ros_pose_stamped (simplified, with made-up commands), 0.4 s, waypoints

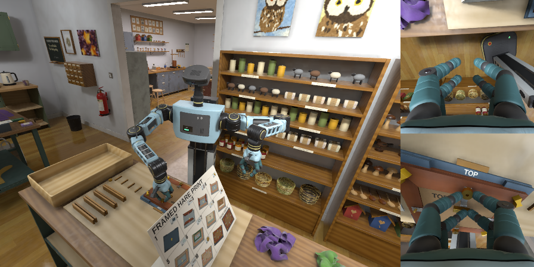R 486 -36 64, -21 0 -98, 0 -100 0, 16, tips 18 -15 131, 19 16 131, -19 7 128, -19 -7 128. L 320 372 212, 0 0 -100, -32 -95 0, 21, tips 18 19 131, 19 -19 131, -19 -19 131, -19 19 131. Base. Camera 1159 336 787, -87 -25 -42, -29 96 4
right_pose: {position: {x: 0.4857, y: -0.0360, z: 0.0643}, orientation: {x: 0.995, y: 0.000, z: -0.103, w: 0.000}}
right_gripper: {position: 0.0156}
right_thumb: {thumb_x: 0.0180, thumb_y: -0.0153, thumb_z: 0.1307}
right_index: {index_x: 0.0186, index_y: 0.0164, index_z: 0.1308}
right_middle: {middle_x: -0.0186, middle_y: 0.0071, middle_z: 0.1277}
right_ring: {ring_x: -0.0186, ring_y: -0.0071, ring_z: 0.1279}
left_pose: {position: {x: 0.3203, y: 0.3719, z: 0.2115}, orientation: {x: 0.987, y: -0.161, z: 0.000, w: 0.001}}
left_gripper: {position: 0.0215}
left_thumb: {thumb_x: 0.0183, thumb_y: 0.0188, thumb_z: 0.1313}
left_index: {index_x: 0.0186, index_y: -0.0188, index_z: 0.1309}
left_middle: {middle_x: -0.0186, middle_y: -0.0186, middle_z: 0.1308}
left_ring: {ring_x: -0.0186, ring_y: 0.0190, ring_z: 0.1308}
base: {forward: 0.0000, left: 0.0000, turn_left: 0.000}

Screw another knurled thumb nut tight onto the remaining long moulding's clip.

right_pose: {position: {x: 0.4963, y: -0.0204, z: 0.0636}, orientation: {x: 0.842, y: -0.529, z: -0.088, w: -0.055}}
right_gripper: {position: 0.0003}
right_thumb: {thumb_x: 0.0186, thumb_y: -0.0078, thumb_z: 0.1283}
right_index: {index_x: 0.0186, index_y: 0.0047, index_z: 0.1267}
right_middle: {middle_x: -0.0186, middle_y: 0.0052, middle_z: 0.1270}
right_ring: {ring_x: -0.0186, ring_y: -0.0060, ring_z: 0.1269}
left_pose: {position: {x: 0.3205, y: 0.3718, z: 0.2115}, orientation: {x: 0.987, y: -0.161, z: 0.000, w: 0.000}}
left_gripper: {position: 0.0212}
left_thumb: {thumb_x: 0.0182, thumb_y: 0.0188, thumb_z: 0.1314}
left_index: {index_x: 0.0186, index_y: -0.0190, index_z: 0.1309}
left_middle: {middle_x: -0.0186, middle_y: -0.0190, middle_z: 0.1309}
left_ring: {ring_x: -0.0186, ring_y: 0.0191, ring_z: 0.1308}
base: {forward: -0.0001, left: 0.0000, turn_left: 0.000}
